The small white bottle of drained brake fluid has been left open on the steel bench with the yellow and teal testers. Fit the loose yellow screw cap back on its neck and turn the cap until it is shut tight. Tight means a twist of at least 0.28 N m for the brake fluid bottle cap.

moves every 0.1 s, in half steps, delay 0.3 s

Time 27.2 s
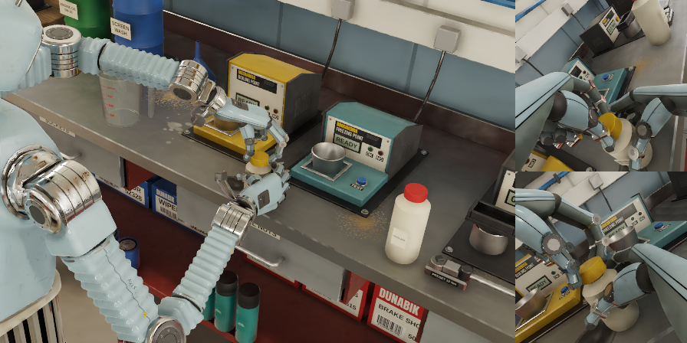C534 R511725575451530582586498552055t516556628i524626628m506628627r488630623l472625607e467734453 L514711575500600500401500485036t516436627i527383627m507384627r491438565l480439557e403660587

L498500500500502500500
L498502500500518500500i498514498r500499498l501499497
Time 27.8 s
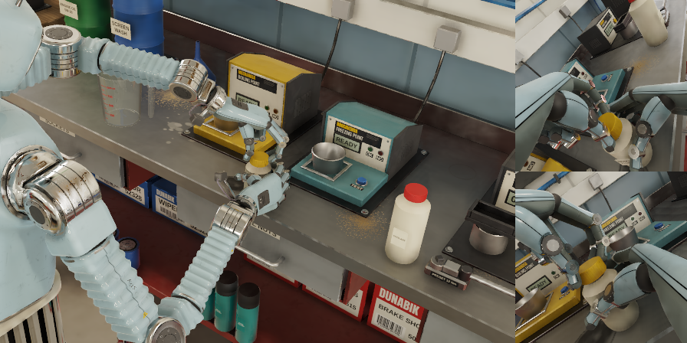C534 R511725575451530582586497552055t516555628i524626628m506628627r488630623l472625607e467734453 L514712575500600501400500494036t517436627i526383627m507385627r491438560l479439552e402660588

L498500498500528500500
L498500496498518500500t495484497m501509498r499498499
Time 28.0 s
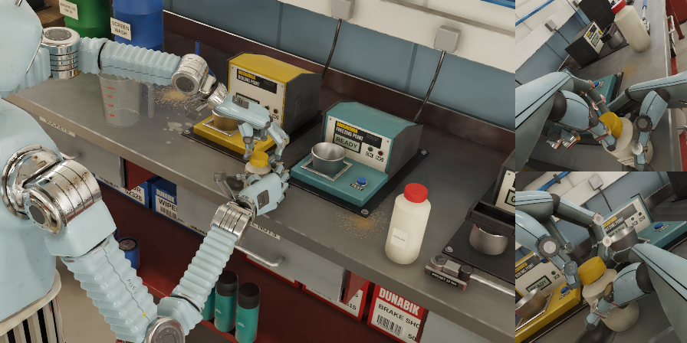C534 R511725575452530582586497551055t516555628i524626628m506628627r488630623l472625607e466734454 L514712575500600501400500510035t520436628i526382627m506386627r491438560l479438551e403663587

R500500500500500500500 L500500498500494500500
hold
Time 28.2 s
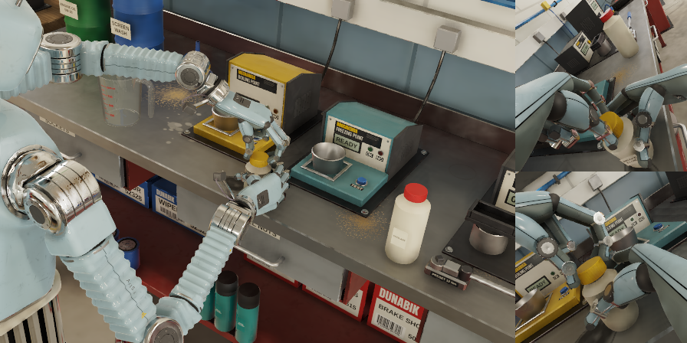C534 R511725575453530583586497551055t516555628i524626628m506628627r488630623l472625607e466734454 L514711575500600501402500520035t521436628i526382628m506387627r490437559l478437551e403665587

L498500498
hold
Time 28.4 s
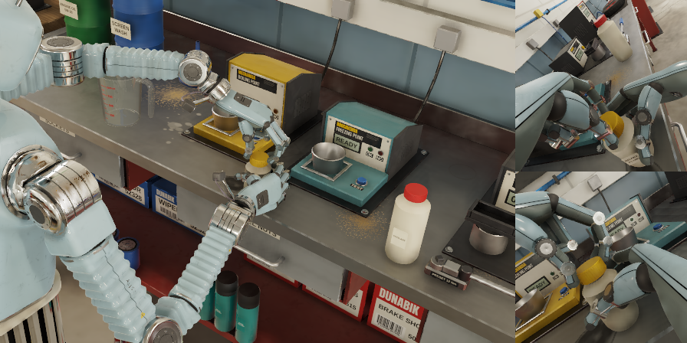C534 R511725575453530583586497550055t517555628i524626628m506628627r488630623l472625607e466735454 L514711576500600501403500524035t521436628i526382628m506387627r490436558l478437551e404665586

hold
Rt499509500i500492500m501495500r500498500 Lt498491499i499509499m500506499
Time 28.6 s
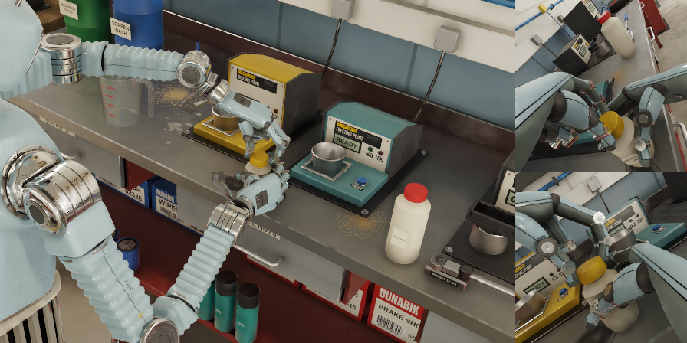C534 R511725575454531583587496549055t517555628i524626628m506628627r488630623l472624607e465735454 L514711576500600501402500518035t518435627i526382628m507387627r490436558l478437551e403664587

Rt500501500i500499500m500499500r500499500l500499500 Lt500499500i500502500m500501500
Rt500498500i500502500m500502500r500502500l500502500 Lt500502500i500498500m500498500
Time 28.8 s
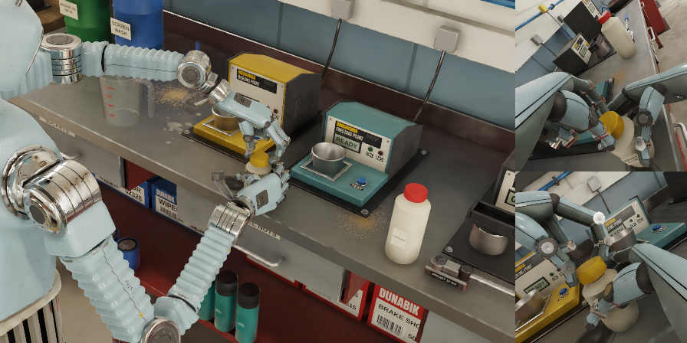C534 R511725575454531583587497550055t517555628i524626628m506628627r488630623l472624607e465735454 L514711576500600501402500518035t518435627i526382628m507387627r490436558l478437551e403664587

Rt500496500i500504500m499504500r500504500l500503500 Lt500503500i500496500m500496500
Rt500491500i500508500m500508500r500507500l500509500 Lt500507501i500493500m500489500r500501502l500501502
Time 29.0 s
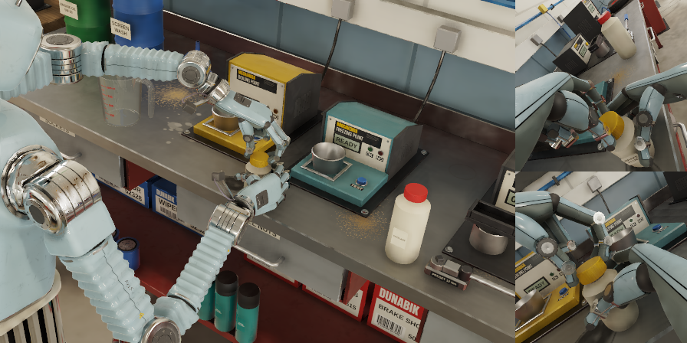C534 R511725575454531583587497550055t516555629i525626628m506628627r488630623l472624607e465735454 L514711576500600501402500519035t517436628i526382628m506387627r490436558l478437551e403664587

Rt500486499i500512500m500511500r500511500l501512500 Lt499513501i500489500m500485500r500500502l500499504
Rt500489499i500507500m501505500r500506499 Lt498513500i500495500m500489500r500501508l501501505
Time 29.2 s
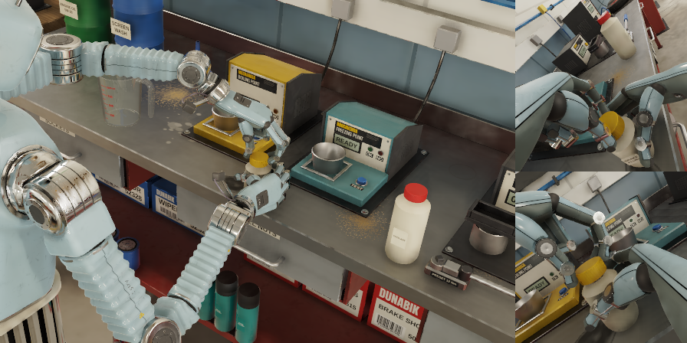C534 R511725575453530583587497550060t517553628i525628628m506630627r488631623l472626607e465735454 L514711575500600501402500519039t518438628i526380628m506385627r490436558l478437551e403664587

Rt500495499r500501499 Lt499506500m500496500r500501506l502502508
R502494494t500492499i500508499m500507499r500506499l499513499 L498490500t499506499i499496499m500495499r500500503l502502505
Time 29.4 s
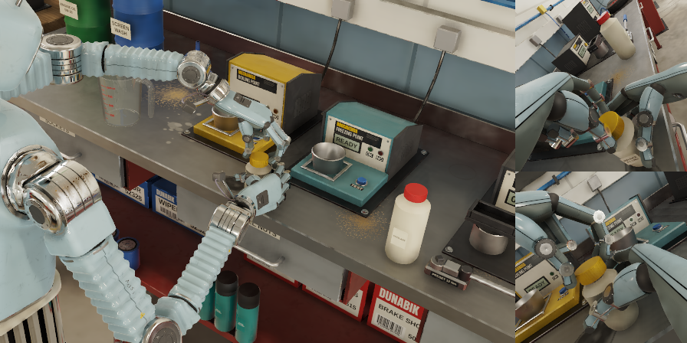C534 R511725575453530583586497550069t516548629i525633628m506635628r488636623l472631607e466735454 L514712575500600501402500520048t518442628i526376628m506379628r490436559l478438552e403664587

R513488477t500492501m500508500 L498470500m500495500r500502505l502501504
R524480461t500493501 L498448500i500496500m500496500r500501505l501500502
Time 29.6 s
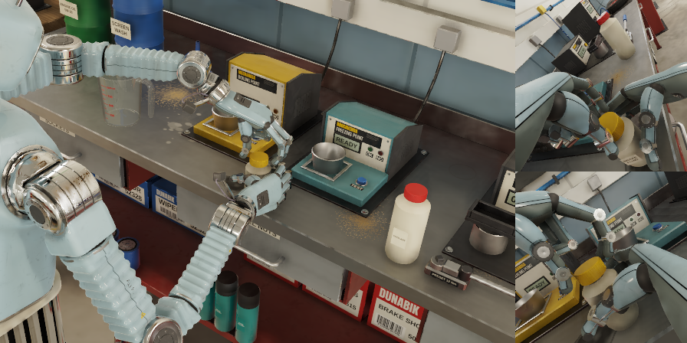C534 R511725575453530583586497550081t516541628i525639628m506640628r488641623l473637607e466734454 L514712575500600501402500520061t517449628i526371628m506372628r490436561l478437555e403664587

R531474448 L498434498l501500502
R537472444l501500501 L496428498498500500500l501499502
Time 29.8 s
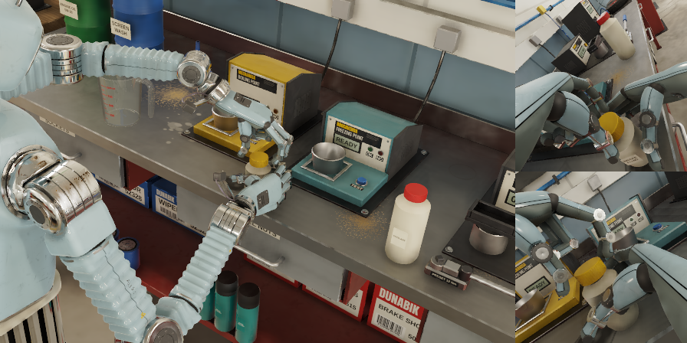C534 R512725574453530583586497550085t516539627i525640628m507640627r488641622l473642607e466734453 L514711575500600501402500520064t516451628i526371628m507371627r490437565l479439559e403664587

R537474442t500499500 L488428497r500499502
R537472442 L480430493e486454507
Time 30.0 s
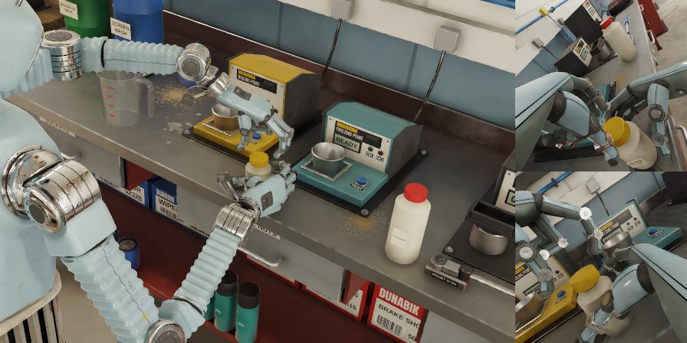C534 R515722569453530583586497550097t516532628i525646627m506646628r488646622l472650606e470731446 L514703575500600501402500520071t516454628i526367627m507367627r491438569l479440561e403659587

R537474442 L471432489l501500500
R533476446 L467440488
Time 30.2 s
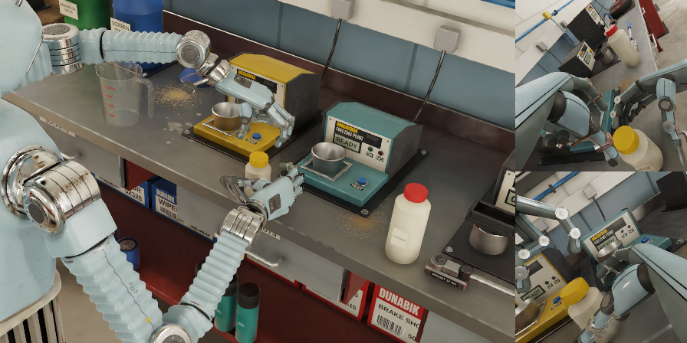C534 R518720564453530583586497550098t516532628i525646627m506646628r488647622l472651606e472729443 L514697575500600500402500520071t516454628i526367628m507367627r491438570l479440562e403657587

R526482459 L472456491
R517488475 L482470495
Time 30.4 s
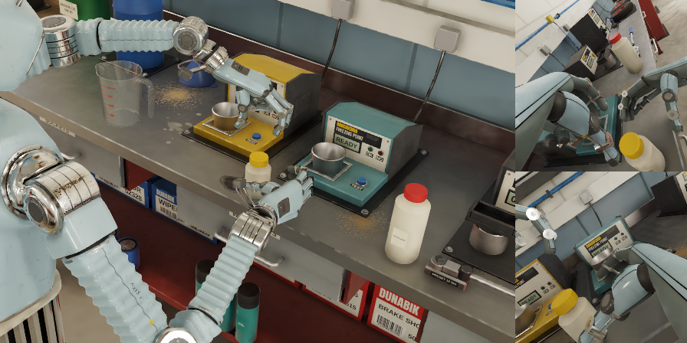C534 R523717557453530583586497550098t516531628i525646627m506646628r488647622l473651606e475724437 L511690575500600500402500519071t516454628i526367628m507367627r491437571l479439563e401652588

R509494487
L498498498
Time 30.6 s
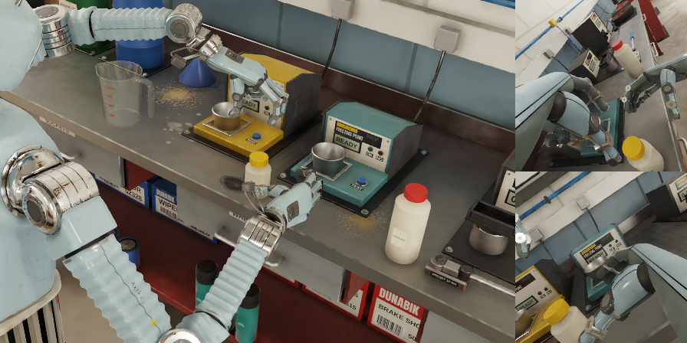C534 R527714551453530583586497550098t516531628i525646627m506646628r488647622l473650606e478719431 L508683573500600500402500519071t516454628i526367628m507367627r491437571l479439563e398648590

hold
hold
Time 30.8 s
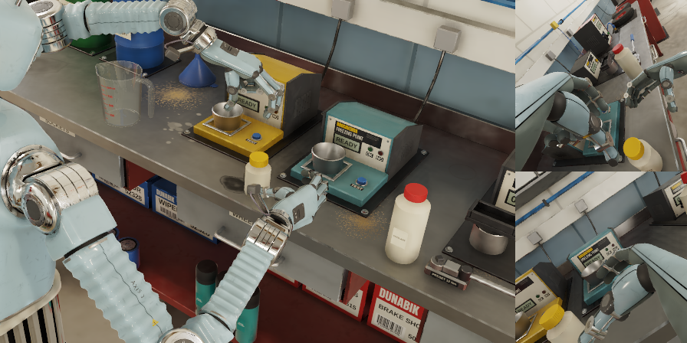C534 R529713548453530583586497550098t516531628i525646627m506646628r488647622l473650606e479715427 L506679572500600500402500519071t516454628i526367628m507367627r491437571l479439563e396646590

hold
hold
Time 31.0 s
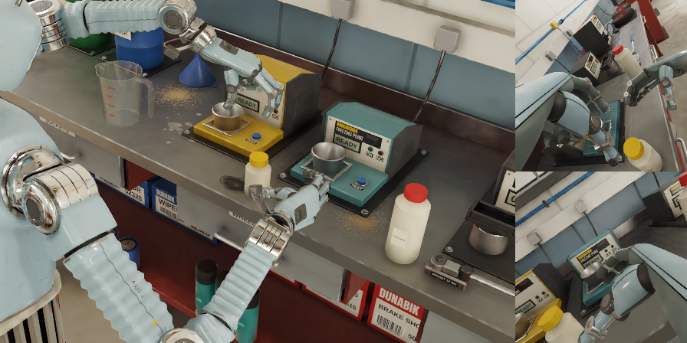C534 R529713547453530583586497550098t516531628i525646627m506646628r488647622l473650606e479715427 L506679572500600500402500520071t516454628i526367628m507367627r491437571l479439563e396646590

L500498498
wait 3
L500500500
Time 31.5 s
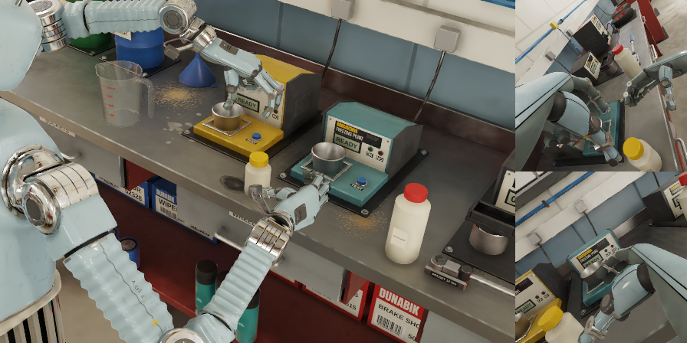C534 R529713547453530583586497550098t516531628i525646627m506646628r488647622l473650606e479715427 L506679572500600500402500520071t516454628i526367628m507367627r491437571l479439563e396646590

hold
hold
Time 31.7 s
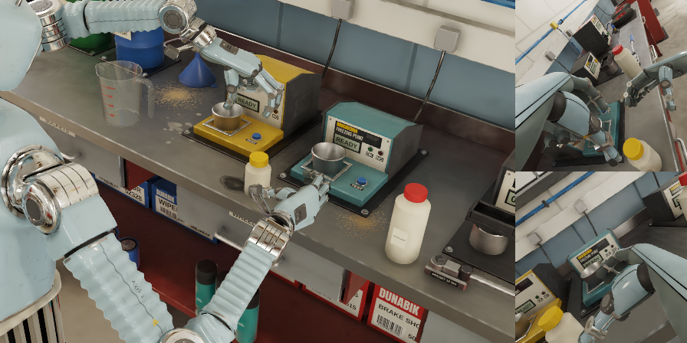C534 R529713547453530583586497550098t516531628i525646627m506646628r488647622l473650606e479715427 L506679572500600500402500520071t516454628i526367628m507367627r491437571l479439563e396646590

hold
hold
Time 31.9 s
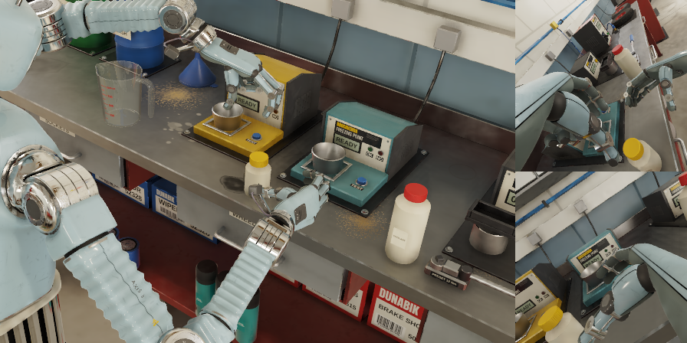C534 R529713547453530583586497550098t516531628i525646627m506646628r488647622l473650606e479715427 L506679572500600500402500520071t516454628i526367628m507367627r491437571l479439563e396646590

hold
hold
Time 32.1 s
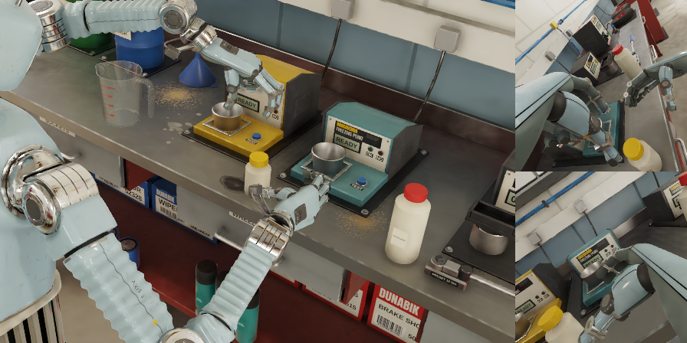C534 R529713547453530583586497550098t516531628i525646627m506646628r488647622l473650606e479715427 L506679572500600500402500520071t516454628i526367628m507367627r491437571l479439563e396646590

hold
hold
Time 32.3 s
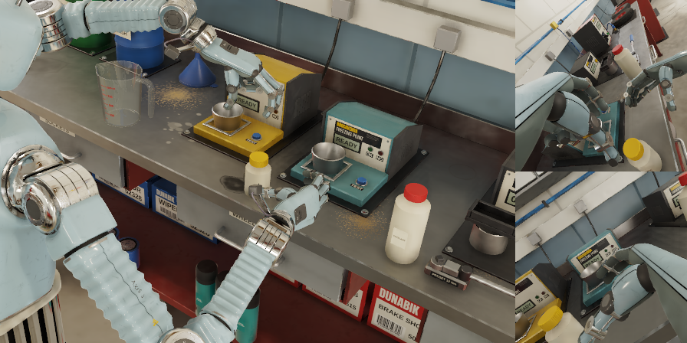C534 R529713547453530583586497550098t516531628i525646627m506646628r488647622l473650606e479715427 L506679572500600500402500520071t516454628i526367628m507367627r491437571l479439563e396646590

done
